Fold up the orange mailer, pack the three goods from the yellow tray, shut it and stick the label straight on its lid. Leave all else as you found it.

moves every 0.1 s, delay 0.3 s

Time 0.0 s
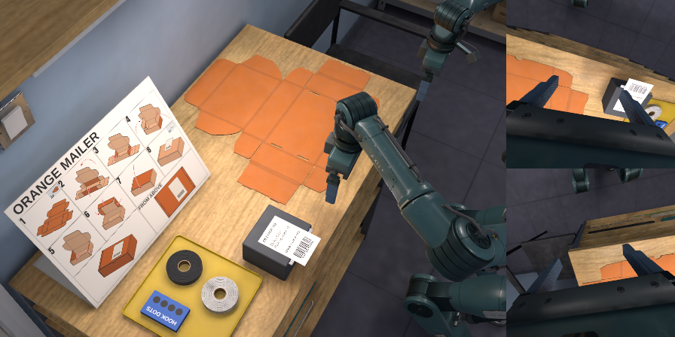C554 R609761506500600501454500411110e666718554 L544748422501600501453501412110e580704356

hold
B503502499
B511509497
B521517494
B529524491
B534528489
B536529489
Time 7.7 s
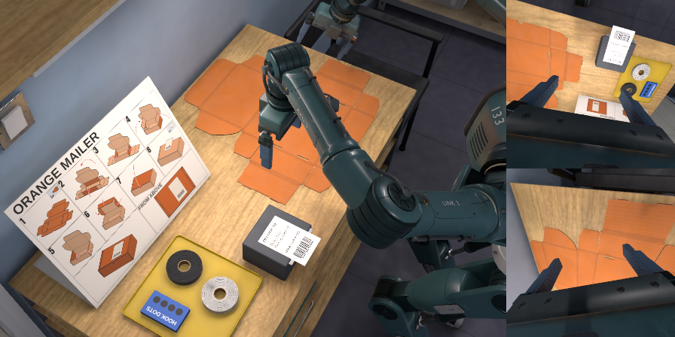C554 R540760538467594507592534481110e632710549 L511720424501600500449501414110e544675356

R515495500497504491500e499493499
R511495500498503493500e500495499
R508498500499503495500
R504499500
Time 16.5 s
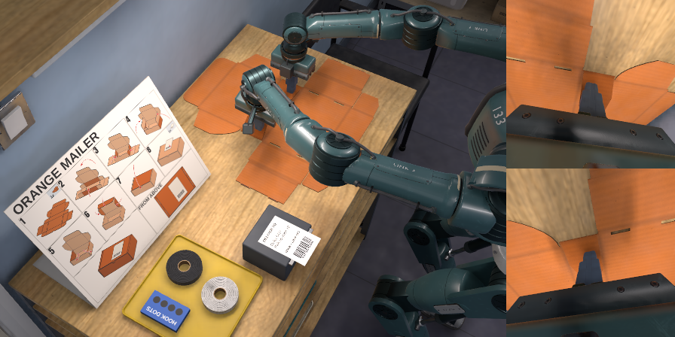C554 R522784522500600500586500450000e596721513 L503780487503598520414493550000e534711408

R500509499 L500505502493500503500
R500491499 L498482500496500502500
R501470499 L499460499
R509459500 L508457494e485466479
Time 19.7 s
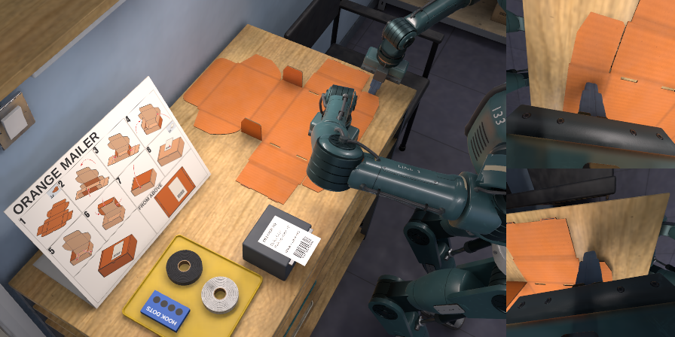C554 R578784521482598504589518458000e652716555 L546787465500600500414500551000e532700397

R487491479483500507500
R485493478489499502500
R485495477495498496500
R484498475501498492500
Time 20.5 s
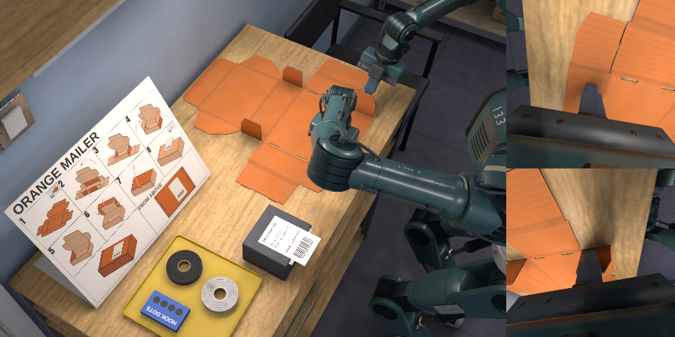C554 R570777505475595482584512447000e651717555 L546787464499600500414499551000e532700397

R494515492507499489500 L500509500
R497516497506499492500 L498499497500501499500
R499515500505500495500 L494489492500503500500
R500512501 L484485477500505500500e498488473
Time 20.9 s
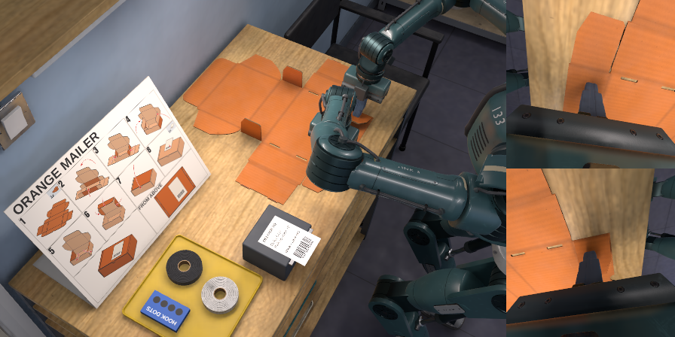C554 R565782497493600493586502449000e629716548 L546787464500600500414500551000e532700397

R500512501501500499500 L476489462500507500500e497491458
L472498456499508500500e498498453
L472505457499508499500e500503457
L479511469499506499500
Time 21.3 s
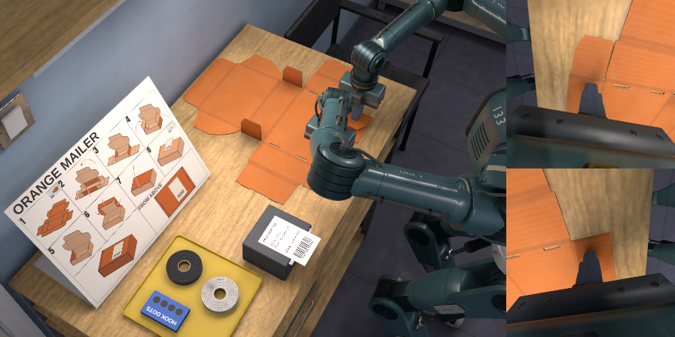C554 R564784497499600499586500450000e623716544 L541782457500600501417499555000e532697391

L487515482500503500500
L494514492
L498509499
L501504505
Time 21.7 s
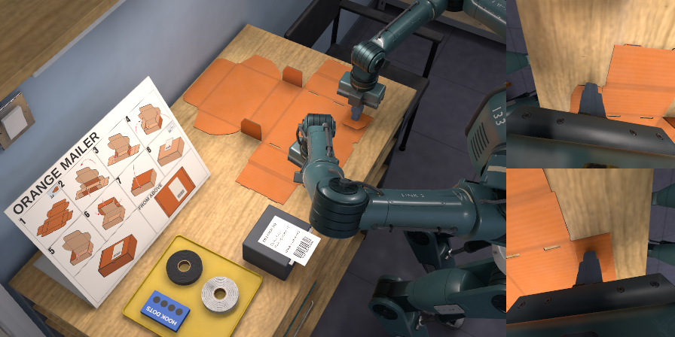C554 R564784497499600499586500450000e623716544 L531785441500600500423500564000e531698373

L504502509
L504501509
L504500509501501500500
L504498509506501505500
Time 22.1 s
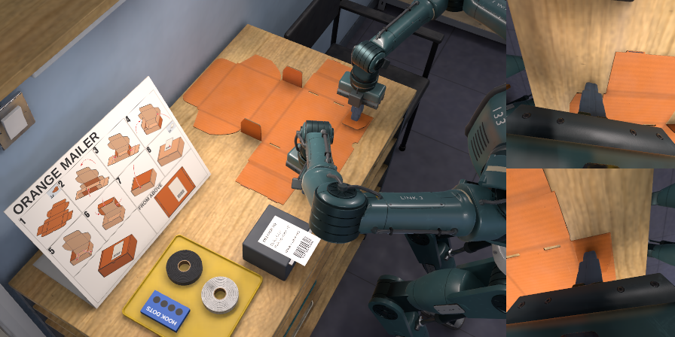C554 R564784497499600499586500450000e623716544 L531787440500600500423500564000e531700372

L504495509512500509500
L505491510516496507500e504496479
L506489512517492502500e504499478
L508488514517490497500e504502478
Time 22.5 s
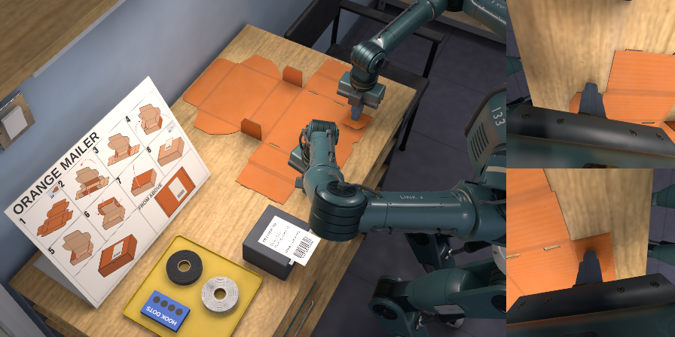C554 R564784497500600500586500450000e623716544 L531787440493600503423493564000e531699372

L510488517517491492500
L512491519517496489500
L513493521515500488500
L513494523507502490500
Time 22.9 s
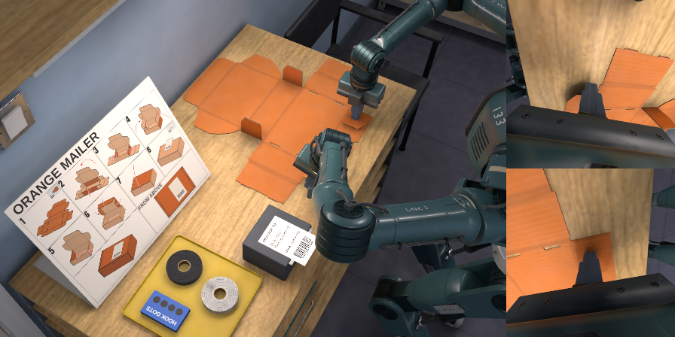C554 R564784497500600500586500450000e623716544 L532782442488597523416478549000e533698362

L513496525498502494500
L514499527492502497500
L514505527489502499500e494488552
L513510526487501500500e497491556
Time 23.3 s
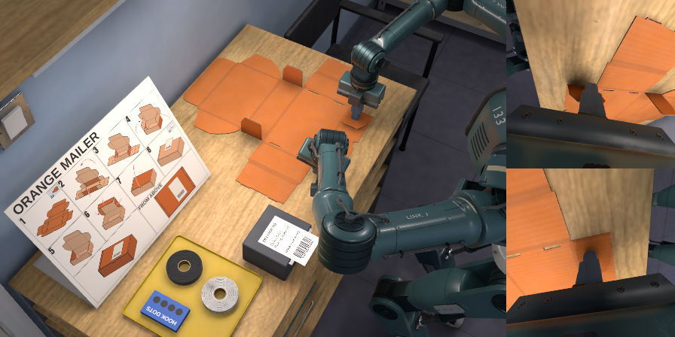C554 R564784497499600500586500450000e623716544 L538778451501593537413483546000e533701359

L511512521486501501500
L507515515486501501500
L504515509487500500500
L501512504490500501500
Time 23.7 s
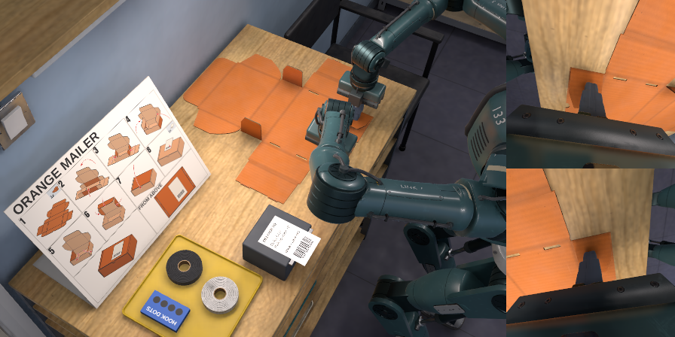C554 R564784497499600500586500450000e623716544 L544779461503597522414492550000e531697380

R500509499 L499504502493500503500
R500493498500500500500 L498481500
R500474498 L496460502499500500540
R500459496501500502500e502477501 L485458509500500500540e504481497
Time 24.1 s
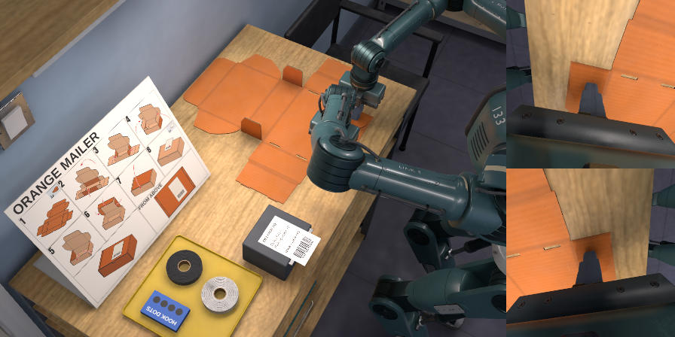C554 R564784497500600500586500450000e623716544 L546785465501600502414500551000e532699396

R501459492501500502540 L472471517500500500540e504490507
R502472480501500503540 L460490523500500500540e502505514
R502487466502500503540 L455506524500500500540e501517521
R503499459503500504540 L455518521500500500540e502522525
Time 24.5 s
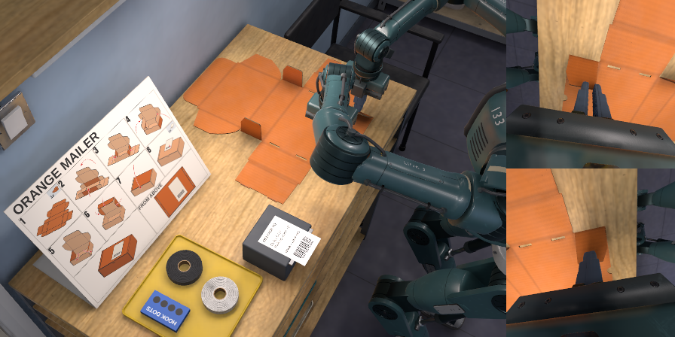C554 R565774496499600500586501450000e623711544 L543772467500600500414500551009e534692396

R503505457502500504539 L456526518500500500540e504525526
R503508458502500504500 L461532514
R502509458502500504500 L468534511
R498510460502500503500 L481529505
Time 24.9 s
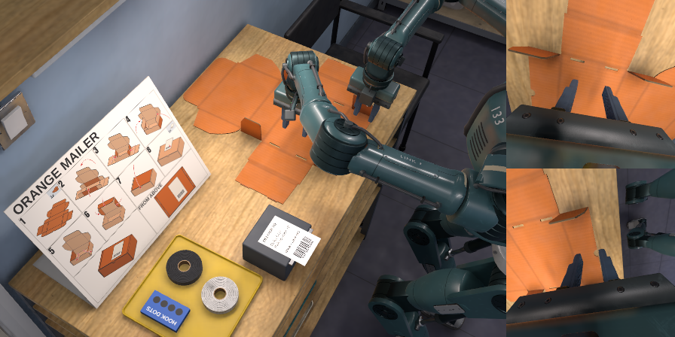C554 R566767481493600504586508450034e617706539 L522774478501600500414501551049e535698405

R494511461502500503500 L493523502
R489512465501500504500 L498514501
R486514467501500504500
R483516470502500503500e481504467
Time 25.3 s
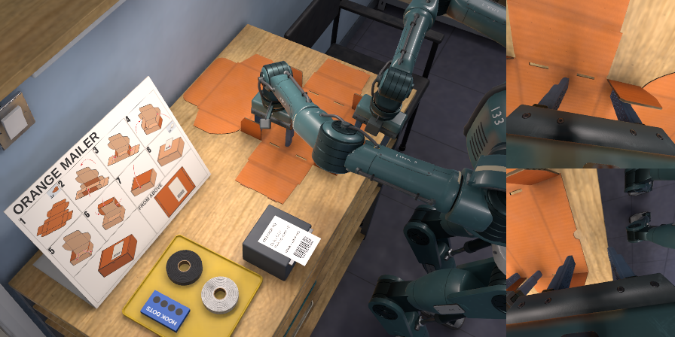C554 R566771462488599507586514450060e606707528 L511786482501600500414501551076e537710414

R483514473502500503500
R488508484
R496503495
hold
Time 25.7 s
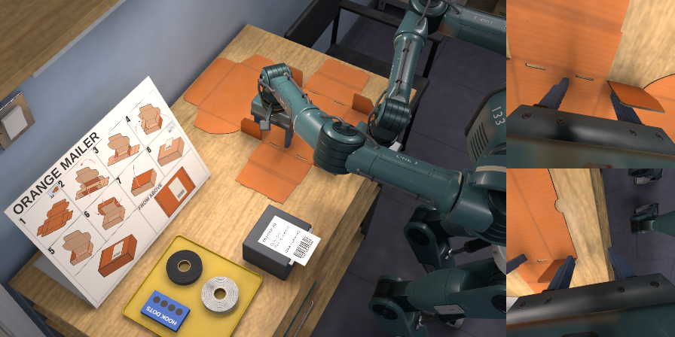C554 R560777448483598510585520450060e596710514 L511787482501600500414500551076e537711415

hold
hold
hold
R499501502
R498501502
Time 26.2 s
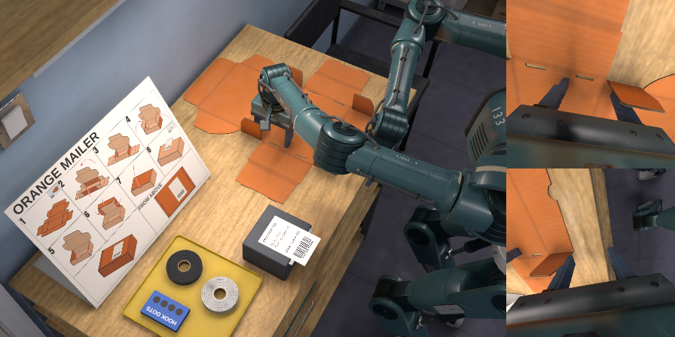C554 R559778445482598510584521450060e594711509 L511787482501600500414500551076e537711415

hold
hold
hold
R495501502 L500510500
R491501503 L500511500
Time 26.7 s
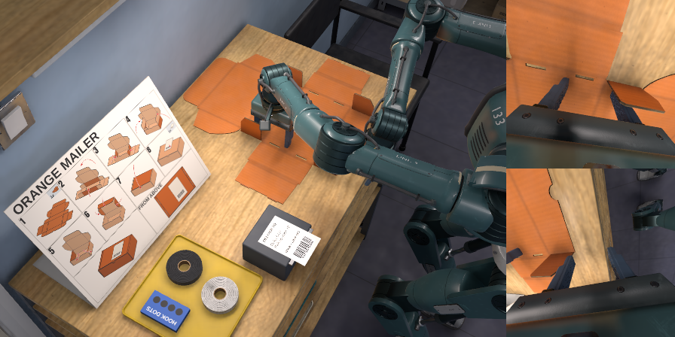C554 R558778445482598510584521450060e594711510 L511787482501600500414500551076e537711415

R491500504
R492499504
R492498505501500502500
R491497506503500505500
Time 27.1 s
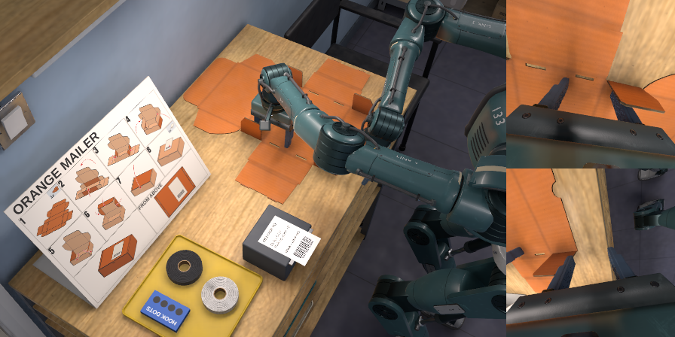C554 R557778446482598510584521450060e594711509 L511787482501600500414500551076e537711415

R489496507505501508500 L500511500
R487496508506501510500
R485496510507500512500
R482496512508500514495
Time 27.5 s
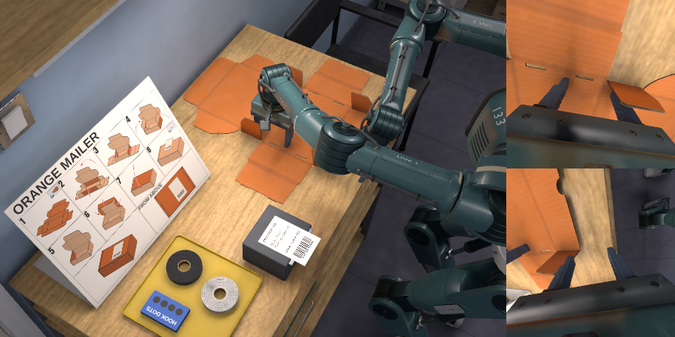C554 R554776447477597513583526451059e594710509 L511787482501600500414500551076e537711415

R479497513508501514500
R478498514508501514489
R476499515509500514500
R475499516508500513486
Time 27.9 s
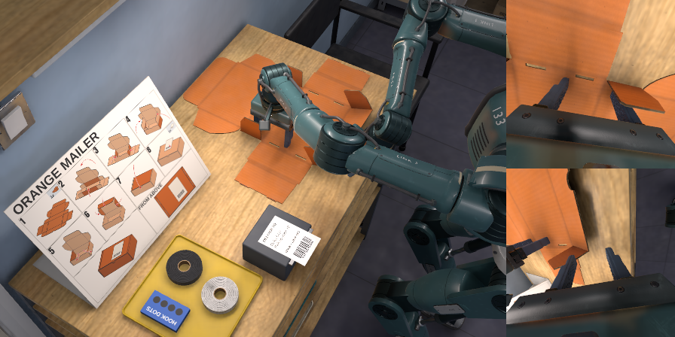C554 R549774450460589523577546455053e594706508 L511787482501600500414500551076e537712415

R477496515505500508500e500494498
R479494514502501503491
R479497515
R484501511
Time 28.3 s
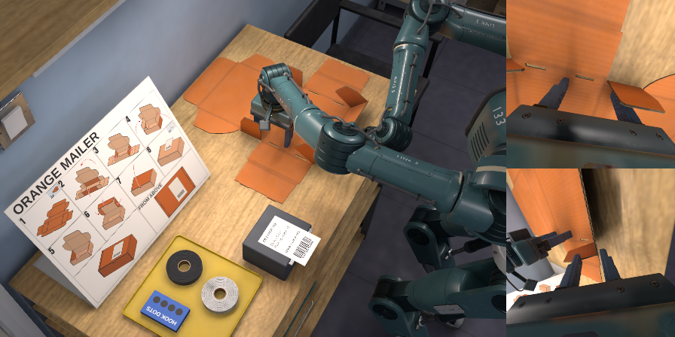C554 R540771455443576532565565461030e593704505 L511787482500600500414500551076e537712415

R490505507
R494507505
R496508503
R496508503
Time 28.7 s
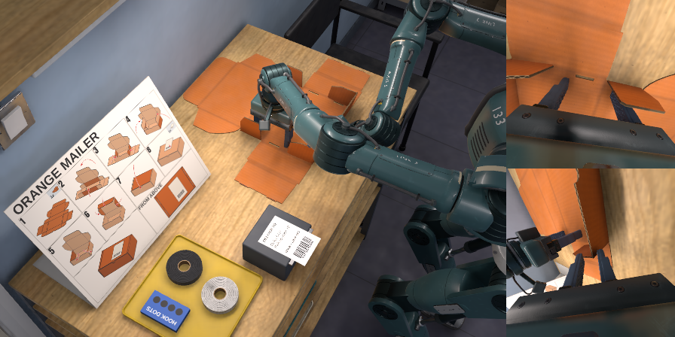C554 R533770459443575533564566461025e593703506 L511787482501600500414500551075e537711415

R498508502501499500497
R499507501500499499508
hold
hold
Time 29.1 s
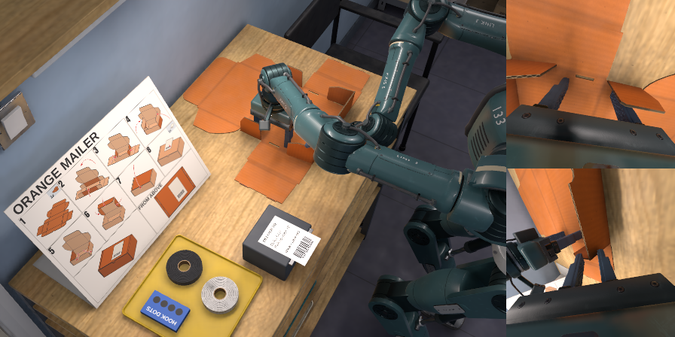C554 R532772460442574534563567462026e593704506 L511787482500600500414500551075e537711415

hold
R499507501500500499500
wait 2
L492498506502500505500
L483487513505501509500
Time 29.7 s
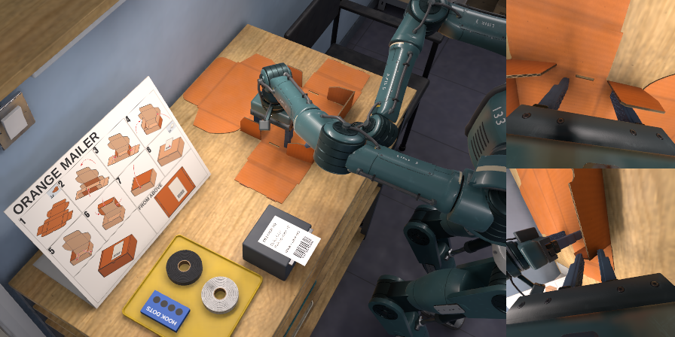C554 R532772460441573534563568463025e593704506 L511787482500600500414500551075e537711415

R500507501499500498500 L473483517507500511500
L469486515507500511500
L474492502505500508500e498495497
L483497489502500504500e495491487
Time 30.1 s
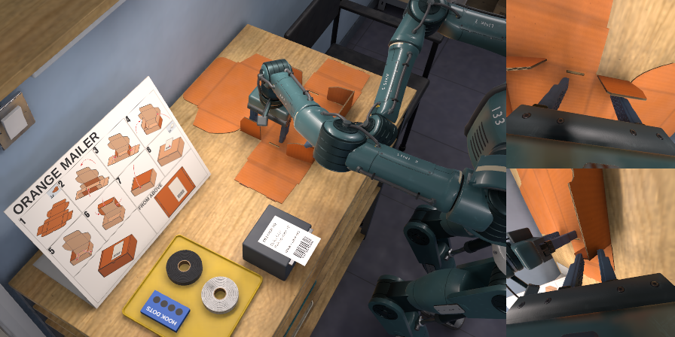C554 R532772460441573534563568462026e593704505 L506783486492600505415491552076e537710415

L494500487501500502500
L503501493
L505500496
L504499497
